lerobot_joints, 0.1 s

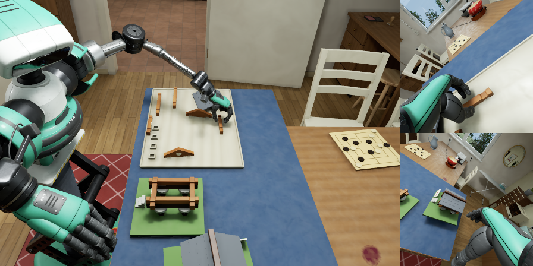R joints -4 86 55 105 90 -100 12, 378 -461 401, 0 0 -100, 100 0 0, 96, tips 15 -12 123, 21 106 124, 4 106 125, -13 107 122, -28 104 102. L joints 104 62 -122 85 69 -37 47, 592 394 47, 0 0 -100, -99 -15 0, 26, tips 15 -26 125, 23 -67 125, 6 -67 125, -10 -41 66, -21 -40 59. Torso joints 288. Base. Camera 621 -741 915, -8 76 -64, 99 13 3
{"right_j1.pos": -3.9, "right_j2.pos": 85.8, "right_j3.pos": 55.4, "right_j4.pos": 105.2, "right_j5.pos": 89.7, "right_j6.pos": -99.9, "right_j7.pos": 11.9, "right_grip.pos": 100, "right_thumb_x.pos": 14.9, "right_thumb_y.pos": -12.0, "right_thumb_z.pos": 123.1, "right_index_x.pos": 21.1, "right_index_y.pos": 105.6, "right_index_z.pos": 124.2, "right_middle_x.pos": 3.9, "right_middle_y.pos": 106.3, "right_middle_z.pos": 125.3, "right_ring_x.pos": -12.6, "right_ring_y.pos": 106.7, "right_ring_z.pos": 121.6, "right_little_x.pos": -28.2, "right_little_y.pos": 104.4, "right_little_z.pos": 102.2, "left_j1.pos": 104.3, "left_j2.pos": 62.5, "left_j3.pos": -121.9, "left_j4.pos": 85.0, "left_j5.pos": 68.8, "left_j6.pos": -37.5, "left_j7.pos": 46.8, "left_grip.pos": 27, "left_thumb_x.pos": 14.7, "left_thumb_y.pos": -26.3, "left_thumb_z.pos": 124.9, "left_index_x.pos": 23.5, "left_index_y.pos": -67.1, "left_index_z.pos": 125.4, "left_middle_x.pos": 6.0, "left_middle_y.pos": -67.2, "left_middle_z.pos": 125.4, "left_ring_x.pos": -9.8, "left_ring_y.pos": -40.6, "left_ring_z.pos": 65.9, "left_little_x.pos": -21.5, "left_little_y.pos": -39.5, "left_little_z.pos": 59.0, "t1.pos": 288.1, "forward.pos": 0.0, "left.pos": 0.0, "turn_left.pos": 0.0}

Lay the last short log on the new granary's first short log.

{"right_j1.pos": -4.0, "right_j2.pos": 85.8, "right_j3.pos": 55.4, "right_j4.pos": 105.2, "right_j5.pos": 89.7, "right_j6.pos": -99.9, "right_j7.pos": 11.9, "right_grip.pos": 100, "right_thumb_x.pos": 14.9, "right_thumb_y.pos": -12.0, "right_thumb_z.pos": 123.1, "right_index_x.pos": 21.1, "right_index_y.pos": 105.6, "right_index_z.pos": 124.3, "right_middle_x.pos": 3.9, "right_middle_y.pos": 106.3, "right_middle_z.pos": 125.3, "right_ring_x.pos": -12.6, "right_ring_y.pos": 106.7, "right_ring_z.pos": 121.6, "right_little_x.pos": -28.2, "right_little_y.pos": 104.3, "right_little_z.pos": 102.2, "left_j1.pos": 103.0, "left_j2.pos": 62.0, "left_j3.pos": -121.9, "left_j4.pos": 84.2, "left_j5.pos": 68.1, "left_j6.pos": -36.3, "left_j7.pos": 47.5, "left_grip.pos": 27, "left_thumb_x.pos": 14.7, "left_thumb_y.pos": -26.4, "left_thumb_z.pos": 124.9, "left_index_x.pos": 23.4, "left_index_y.pos": -67.0, "left_index_z.pos": 125.5, "left_middle_x.pos": 6.0, "left_middle_y.pos": -67.4, "left_middle_z.pos": 125.4, "left_ring_x.pos": -9.8, "left_ring_y.pos": -40.7, "left_ring_z.pos": 66.0, "left_little_x.pos": -21.3, "left_little_y.pos": -39.5, "left_little_z.pos": 58.7, "t1.pos": 288.1, "forward.pos": 0.0, "left.pos": 0.1, "turn_left.pos": 0.0}
